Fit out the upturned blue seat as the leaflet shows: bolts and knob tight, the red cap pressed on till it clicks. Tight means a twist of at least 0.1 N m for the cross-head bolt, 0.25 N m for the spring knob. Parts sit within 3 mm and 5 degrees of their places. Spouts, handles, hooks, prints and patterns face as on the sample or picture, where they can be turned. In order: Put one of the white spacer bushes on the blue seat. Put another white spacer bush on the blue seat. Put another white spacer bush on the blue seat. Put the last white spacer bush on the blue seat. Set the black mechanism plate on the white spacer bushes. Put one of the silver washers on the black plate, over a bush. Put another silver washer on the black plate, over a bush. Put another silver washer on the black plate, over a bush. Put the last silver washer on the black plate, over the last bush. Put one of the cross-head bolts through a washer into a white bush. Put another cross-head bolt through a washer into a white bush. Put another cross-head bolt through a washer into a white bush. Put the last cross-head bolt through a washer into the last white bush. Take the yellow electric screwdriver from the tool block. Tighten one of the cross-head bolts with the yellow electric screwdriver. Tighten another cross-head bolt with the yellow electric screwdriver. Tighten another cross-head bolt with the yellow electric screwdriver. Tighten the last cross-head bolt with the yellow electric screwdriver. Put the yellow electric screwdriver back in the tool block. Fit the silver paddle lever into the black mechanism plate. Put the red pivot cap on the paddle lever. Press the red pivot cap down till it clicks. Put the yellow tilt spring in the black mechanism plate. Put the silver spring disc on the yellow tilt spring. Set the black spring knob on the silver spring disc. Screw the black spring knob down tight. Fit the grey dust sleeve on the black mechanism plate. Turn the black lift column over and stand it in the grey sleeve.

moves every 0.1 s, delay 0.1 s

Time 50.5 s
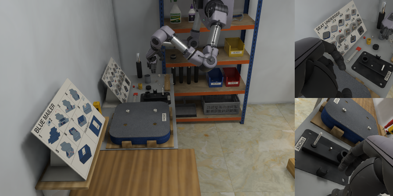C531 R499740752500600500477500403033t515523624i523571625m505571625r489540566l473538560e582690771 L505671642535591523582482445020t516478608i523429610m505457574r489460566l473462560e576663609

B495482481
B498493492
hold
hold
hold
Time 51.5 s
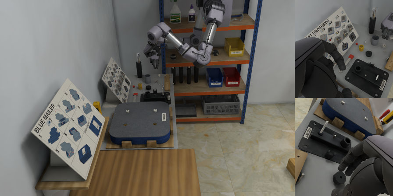C531 R505740772500600500469500405033t515522624i523571625m505571625r489540566l473538560e587690782 L502670662537591520577482439020t516478608i523429610m505457574r489460566l473462560e571663620

R498500533
R498502539
R498511541m500501500
R498521541
R498532534
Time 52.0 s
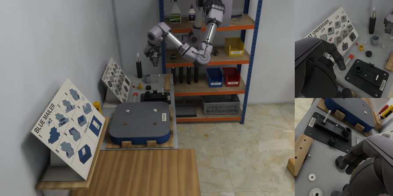C531 R504744791500600500469500405042t515519624i523575625m505575625r489540566l473538560e587690798 L502670662537591520577483439020t516478608i523429610m505457574r489460566l473462560e571663620

R498540528
R499542523
R500538523500500500500
R503528523
R506516523
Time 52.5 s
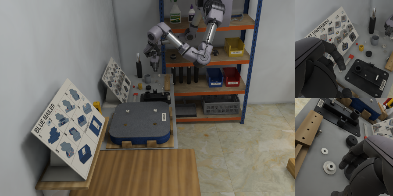C531 R504762804500600500469500405042t515519624i523575625m505576625r489540566l473538560e580687808 L502670662537591520577482439020t516478608i523429610m505457574r489460566l473462560e571663620

R507509518
R505506513
R502502506
R501500502
hold
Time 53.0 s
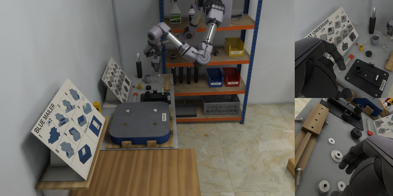C531 R507767813500600500469500405042t515519624i523575625m505576625r489540566l473538560e579685813 L502670662537591520577482439020t516478608i523429610m505457574r489460566l473462560e571663620

hold
R502506499t500502500i500499500m500498500
R504513499t500501500m500499500
R505518498t500506500i500497500m500497500r500500499l500500499
R505522498t500501500i500499500m500499500r500500499l500499500
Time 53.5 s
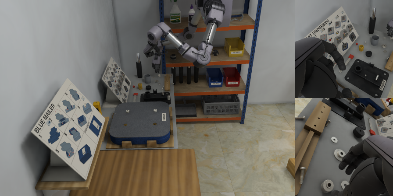C531 R508771813500600500469500405040t515520624i523575625m505574625r489540566l473538560e578685812 L502670662537591520577482439020t516478608i523429610m505457574r489460566l473462560e571663620

R503523498l500499500
R501520499t500504499i500497499m500497499l500500499
R500513500t500501500i500499500m500499500r500500501l500501500
R500507501t500502500i500499500m500499500
R500503501501500500500t500498501l500500501
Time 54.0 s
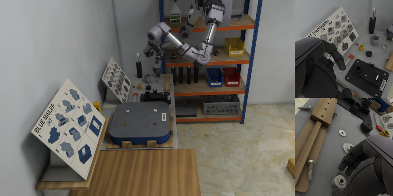C531 R509780812500600500469500405033t515524624i523572625m505571625r489540566l473537559e570682810 L502670662537591520577483439020t516478608i523429610m505457574r489460566l473462560e571663620

R500501500
hold
hold
Rt500503499i500499500m500499500
Rt500506499i500496500m500495500
Rt500506500
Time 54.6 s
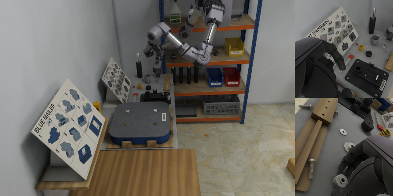C531 R509781812500600501469501405033t515523624i523572625m505571625r489540566l473538560e569682810 L502670662537591520577482439020t516478608i523429610m505457574r489460566l473462560e571663620

Ri500496500m500495500
Rt500503500i500496500m500495500
Rt500504500i500496500m500495500
Rt500504500i500496500m500495500
Rt500499500i500496500m500499500
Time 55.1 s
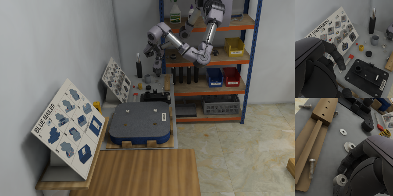C531 R509781812500600501469501405020t515529624i522565625m505564625r489540566l473538560e569682810 L502670662537591520577482439020t516478608i523429610m505457574r489460566l473462560e571663620

Ri500496500
Ri500496500m500501499
Ri500496500
Ri500495500
Rt500505499i500499500m500498500r500500499
